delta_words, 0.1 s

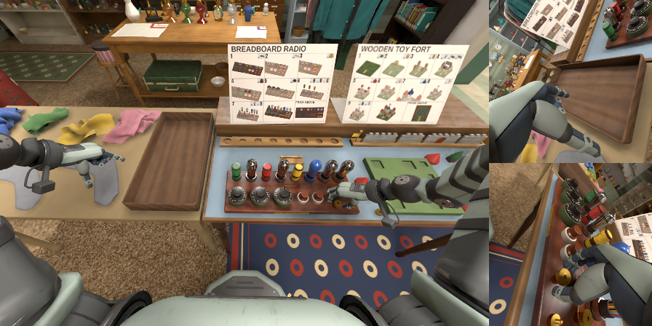R 320 583 264, 0 100 0, -85 0 53, 33, tips 12 16 105, 20 62 106, 5 63 106, -8 34 55. L -375 421 282, 0 100 0, -52 0 -86, 61, tips 12 11 103, 13 -89 104, 5 -36 62, -9 -34 55. Base. Camera 1397, 0 80 59, 100 0 0

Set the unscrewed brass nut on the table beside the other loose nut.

R right 1 up 1 near 1 cw 28 close 1t500500500i500500500m500500500r500500500 L right 0 tipaway 0 open 1t500500500i500499500m500500500r500500500 B500500500
